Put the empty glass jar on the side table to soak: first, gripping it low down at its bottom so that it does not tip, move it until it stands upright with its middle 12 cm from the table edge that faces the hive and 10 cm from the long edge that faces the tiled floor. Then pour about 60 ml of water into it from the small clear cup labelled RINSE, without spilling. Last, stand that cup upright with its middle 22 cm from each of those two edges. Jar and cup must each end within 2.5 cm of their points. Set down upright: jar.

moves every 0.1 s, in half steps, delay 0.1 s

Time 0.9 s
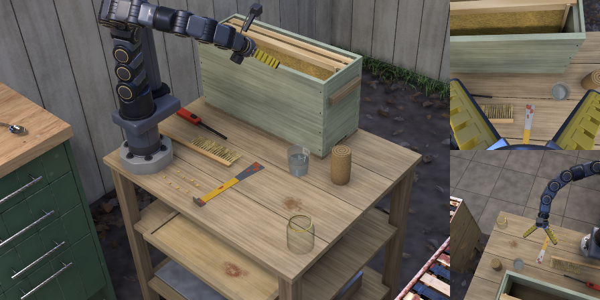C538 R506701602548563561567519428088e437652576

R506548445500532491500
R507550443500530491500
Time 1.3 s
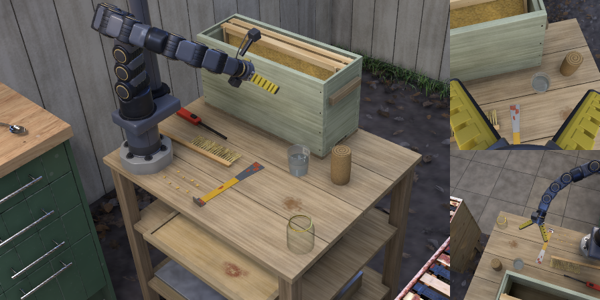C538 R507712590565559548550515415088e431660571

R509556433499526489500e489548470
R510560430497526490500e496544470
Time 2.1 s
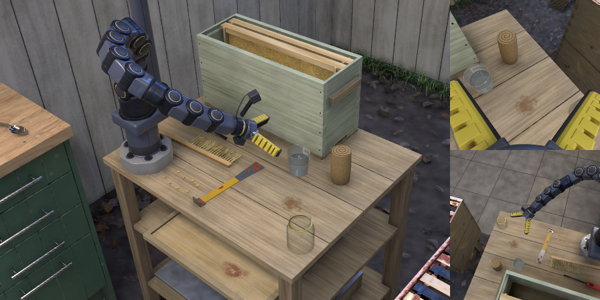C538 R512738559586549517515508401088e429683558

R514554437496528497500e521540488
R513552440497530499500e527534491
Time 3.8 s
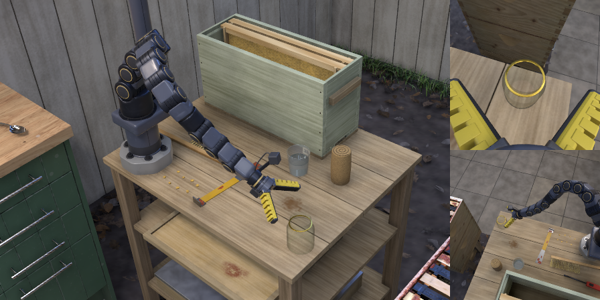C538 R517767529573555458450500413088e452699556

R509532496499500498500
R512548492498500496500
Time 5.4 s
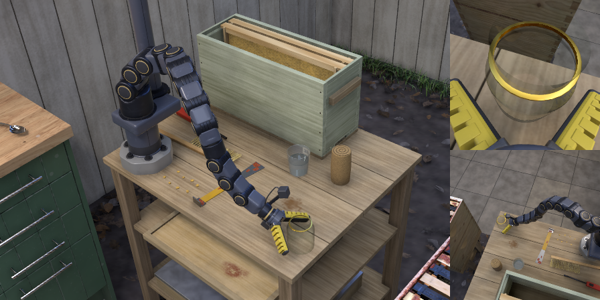C538 R522791526574552458450500413084e469720558

R499500498500500500473
hold
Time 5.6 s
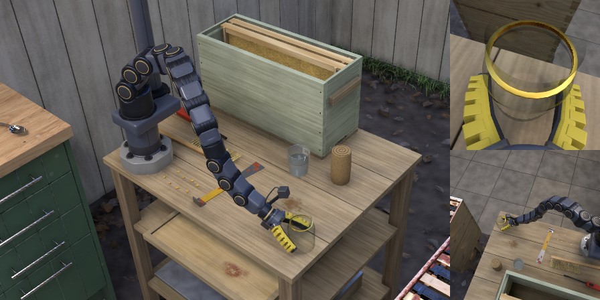C538 R522791525574552458450500413061e469720558

hold
R500496500
R500488500
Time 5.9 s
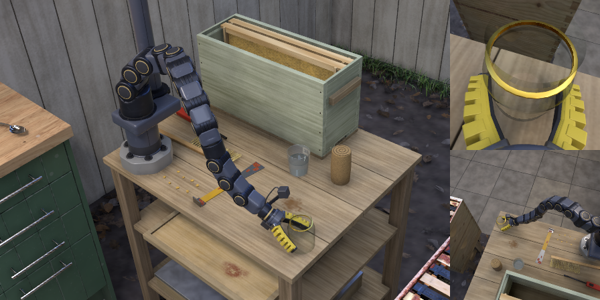C538 R522791525574552458450500413061e469720558

R498476501
R489462505500498500500
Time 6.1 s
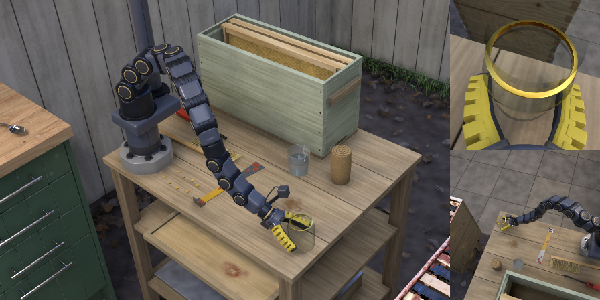C538 R522790526574552458450500413061e468719558

R474464520498494501500
R456480537500490500500e435480481
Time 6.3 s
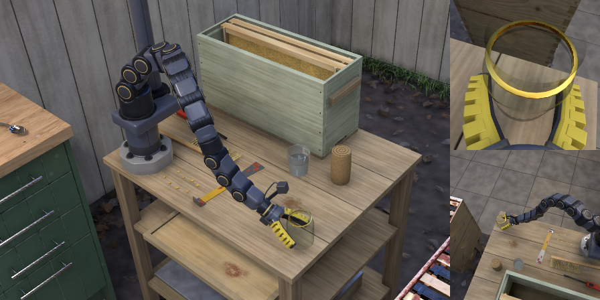C538 R521786526575551458451500413061e465715557

R453496541500488500500
R460516536500490500500
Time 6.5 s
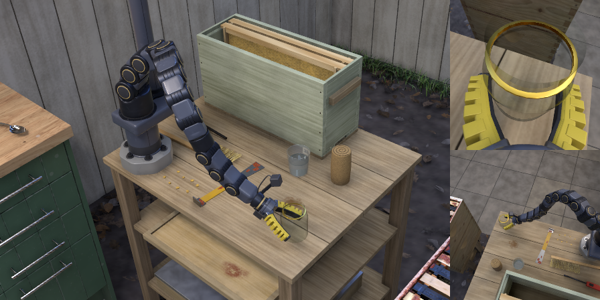C538 R517783530576551460454500411061e458713555

R476522523500494500500
R489522510500496500500
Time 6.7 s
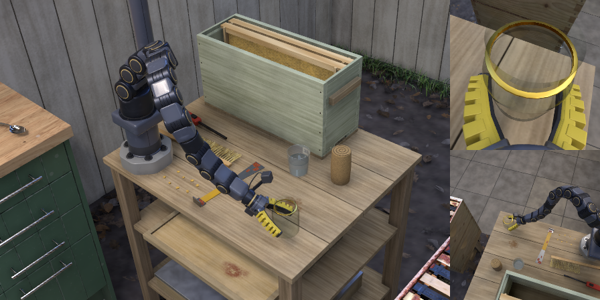C538 R512785534578551463457500410061e452714554

R496516502
R498508501
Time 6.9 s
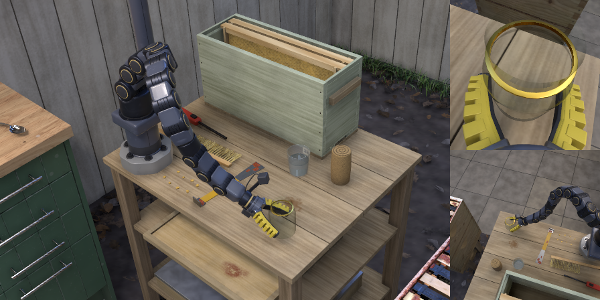C538 R511787535578551465459500409061e452716553

hold
hold
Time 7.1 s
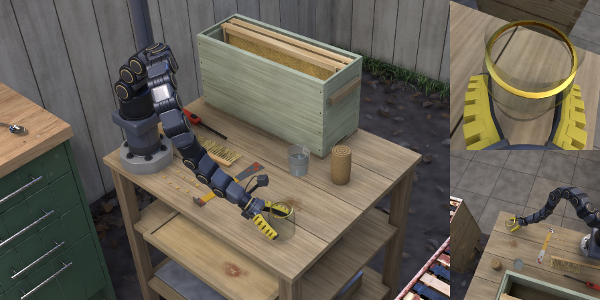C538 R511788535578551465459500409061e452717553

R500506500
R498512501
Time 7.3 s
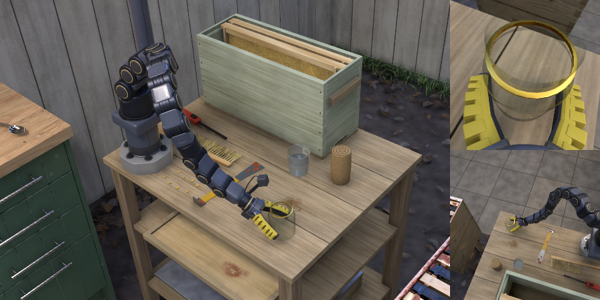C538 R511788535578551465459500409061e452717553

R498512501
R498508501
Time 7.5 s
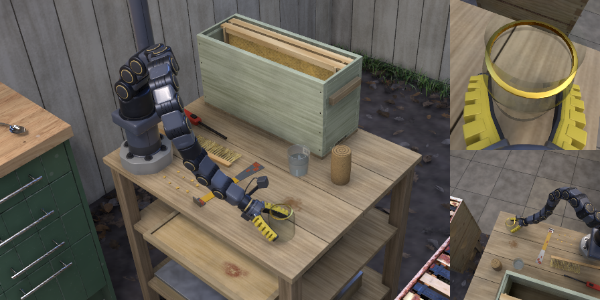C538 R510790536578551465459500409061e453718553

R498506501
R500504500500500500527
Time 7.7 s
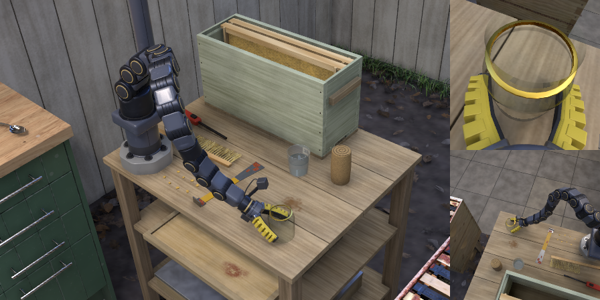C538 R510791536578551465459500409061e453719553

hold
hold
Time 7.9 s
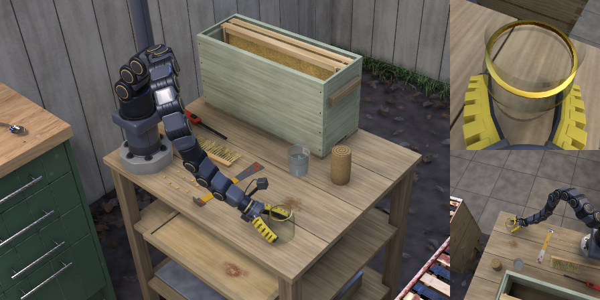C538 R510791536578551465459500409067e453719553

hold
hold
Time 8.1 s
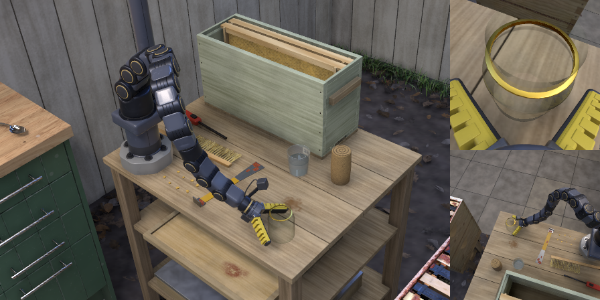C538 R510791535578551465459500409088e453719553

hold
R491496504501500502500
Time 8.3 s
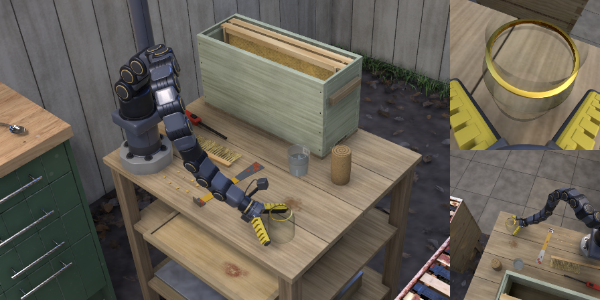C538 R510791536578551465459500409088e453719553

R479488508502500504500
R464474513504498507500e445474489
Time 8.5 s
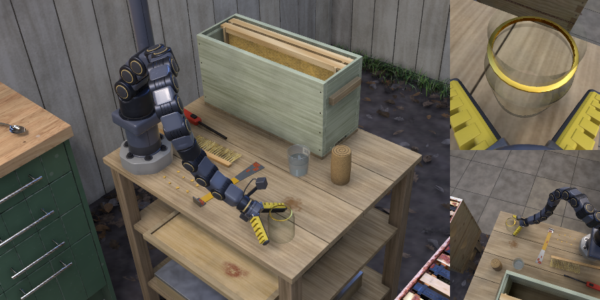C538 R509791536578552465459500409088e452719553

R451464522503496510500e427464487
R449458546504492513500e423460494
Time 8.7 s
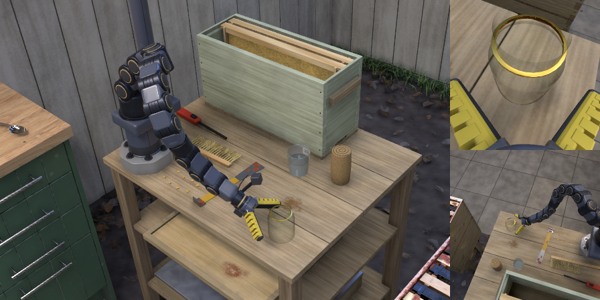C538 R504787538576555466460500408088e446716552

R461452562504486513500e442452500
R494462579503478510500
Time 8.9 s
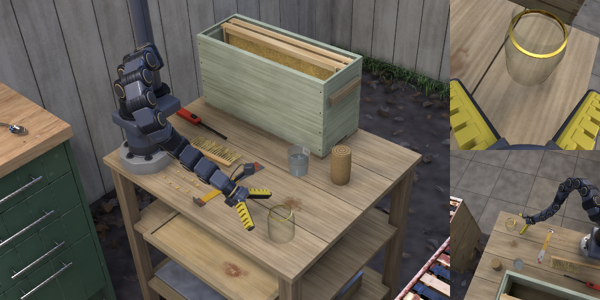C538 R499782544575559470463500407088e438712552

R526474588501472506500
R542482593502470504500
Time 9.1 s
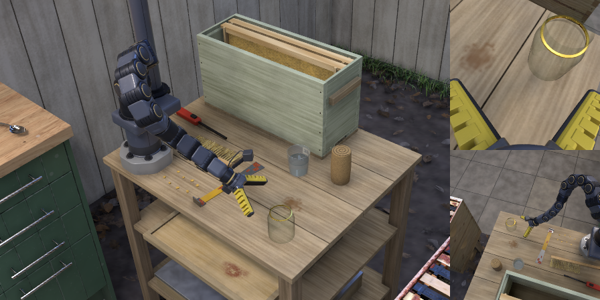C538 R500778553576561478472499404088e436707552

R547482590501472502500
R550480591501472502500
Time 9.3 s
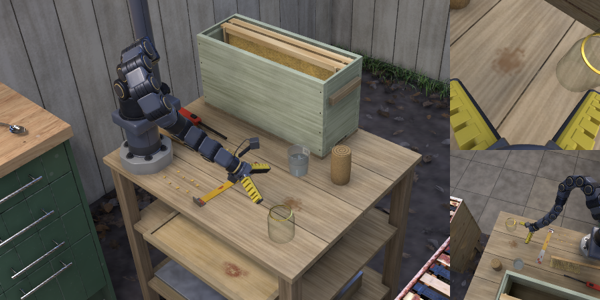C538 R505776563577562486483499401088e442704555

R550480591502470504500
R547482590502472504500
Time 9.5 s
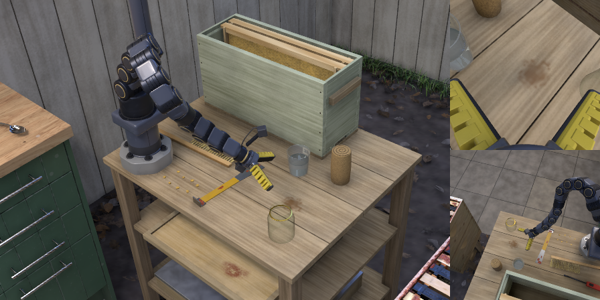C538 R510774573577563495494500400088e449701559

R546484589501474502500
R544484579501476502500
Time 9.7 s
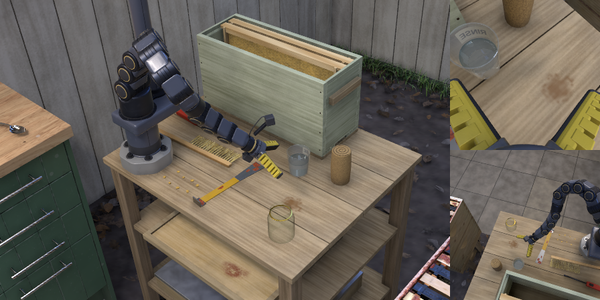C538 R516772583577564503504500400088e456698563

R537484566499478503500
R525490546500484500500
